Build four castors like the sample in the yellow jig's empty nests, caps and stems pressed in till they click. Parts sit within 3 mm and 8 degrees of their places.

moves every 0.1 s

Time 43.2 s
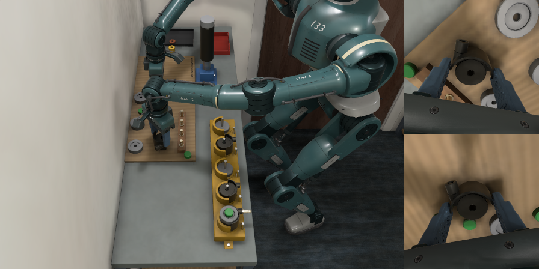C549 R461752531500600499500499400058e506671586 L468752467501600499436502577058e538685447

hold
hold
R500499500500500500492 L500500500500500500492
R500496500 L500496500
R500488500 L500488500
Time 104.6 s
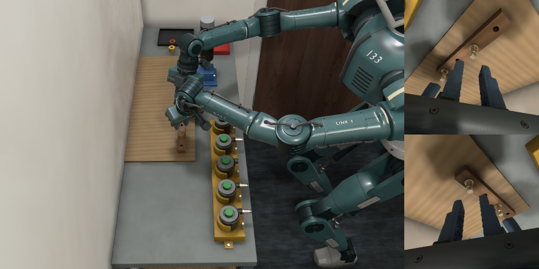C549 R483743496484594470587499451023e557696550 L484744475483594528414500449023e558692420

hold
R500515500500500501500 L500515500
R500528499 L500527500499500500500
R500526500 L499526500
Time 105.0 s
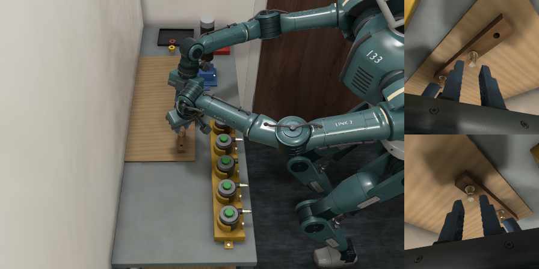C549 R483749496483594470587500451023e557699550 L484750475483595528414500449023e558694421

R499512499500500500477 L499512500499500500477
R500503500
hold
hold
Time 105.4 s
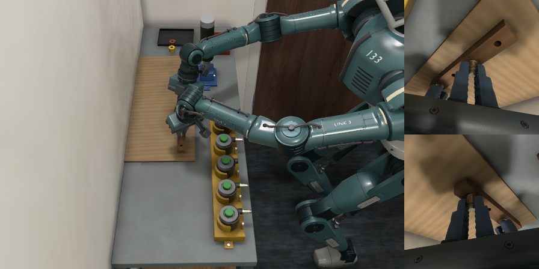C549 R483752496483594470587500451010e558700549 L484753475483595527414499449009e558696422

hold
hold
R500498500 L500498500
R500487500e498490504 L500487500
R501474500501499502500e497486508 L501475499500501502500
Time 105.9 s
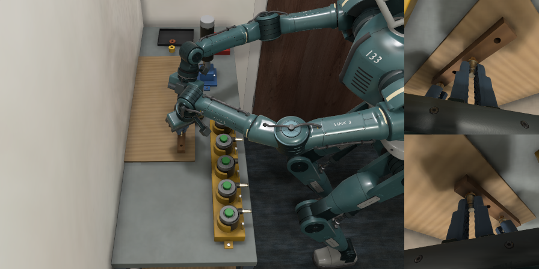C549 R483748496483594470587500451009e557699550 L484749475483595527414499449009e558695422

R506469499504491508500 L507471495497508508500
R513473498507483515500 L515476490493516514500e504488458
R517475497509479519500 L520478488491521518500e508490453
R523476495512476521500 L527480485488524520500e511489453
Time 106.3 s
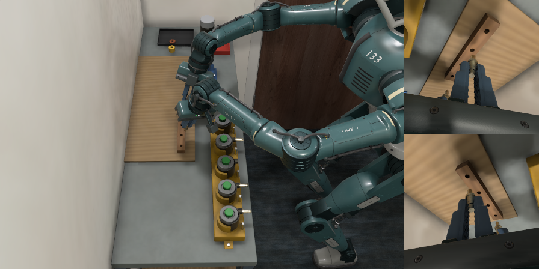C549 R488737495469592475593525474009e558696560 L490739471469592523407476471009e560690407

R531478493516473523500 L534481481484527522500
R539480492519471525500 L539483478480529524500
R546482490523469527500 L544483475475532527500
R551486489528468528500 L549486472470534528500
